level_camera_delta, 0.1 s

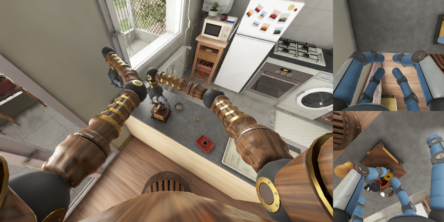R -92 780 628, 0 100 -1, 42 1 91, 17, tips 0 -19 178, 118 0 177, 0 18 178, -115 0 177. L -372 695 727, 0 100 0, 97 0 26, 34, tips 0 27 178, 27 0 178, 0 -27 179, -27 0 179. Base. Camera 1866, 0 83 56, 100 0 0

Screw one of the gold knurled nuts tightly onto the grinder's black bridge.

R499504500500500500485t500507497i500500500m500488494r500500500 L500500500t500500500i500500500m500499500r499500500 B500500500
